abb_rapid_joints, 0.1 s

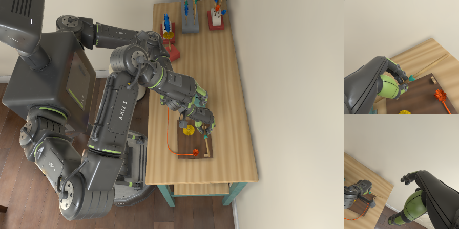R joints 119 42 -80 107 86 -96 64, 461 -151 477, 0 0 -100, 100 0 0, 93, tips 15 -6 124, 24 101 125, 6 102 125, -10 40 66, -21 39 60. L joints 67 9 -87 82 29 -68 89, 549 -77 99, 5 -21 -98, -100 -4 -4, 4, tips 15 -37 124, 24 -56 126, 6 -55 125, -10 -42 56, -22 -42 51. Torso joints 457. Base. Camera 471 -515 1056, -6 48 -87, 100 -2 -8
T_ROB_R: MoveAbsJ [119.5,42.1,-79.8,106.6,86.1,-96.4,63.8], vmax, fine, tool0;
T_ROB_R: g_MoveTo 92.8;
T_ROB_R: Set_thumb [15.1,-6.2,123.9];
T_ROB_R: Set_index [23.9,101.0,125.3];
T_ROB_R: Set_middle [6.0,102.3,125.3];
T_ROB_R: Set_ring [-10.2,40.1,66.0];
T_ROB_R: Set_little [-21.1,39.0,60.0];
T_ROB_L: MoveAbsJ [66.8,9.2,-87.1,82.5,29.3,-68.4,88.8], vmax, fine, tool0;
T_ROB_L: g_MoveTo 3.8;
T_ROB_L: Set_thumb [15.2,-36.8,124.2];
T_ROB_L: Set_index [24.0,-55.6,125.6];
T_ROB_L: Set_middle [6.2,-55.5,125.1];
T_ROB_L: Set_ring [-9.9,-42.3,56.0];
T_ROB_L: Set_little [-22.0,-41.5,50.7];
Set_torso [456.6];
Set_base [0.0,0.0,0.0];

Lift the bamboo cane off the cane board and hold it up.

T_ROB_R: MoveAbsJ [117.1,43.5,-80.0,109.3,84.9,-94.2,63.5], vmax, fine, tool0;
T_ROB_R: g_MoveTo 70.4;
T_ROB_R: Set_thumb [15.0,4.6,124.1];
T_ROB_R: Set_index [23.9,90.0,125.6];
T_ROB_R: Set_middle [6.0,90.6,125.3];
T_ROB_R: Set_ring [-10.3,40.5,66.2];
T_ROB_R: Set_little [-20.7,39.0,59.9];
T_ROB_L: MoveAbsJ [64.3,17.2,-83.5,91.3,26.5,-64.6,94.0], vmax, fine, tool0;
T_ROB_L: g_MoveTo 0.6;
T_ROB_L: Set_thumb [16.1,-45.3,121.8];
T_ROB_L: Set_index [23.3,-51.7,124.4];
T_ROB_L: Set_middle [6.3,-51.9,124.1];
T_ROB_L: Set_ring [-10.0,-42.5,55.8];
T_ROB_L: Set_little [-21.6,-41.6,51.0];
Set_base [0.0,-0.2,0.0];
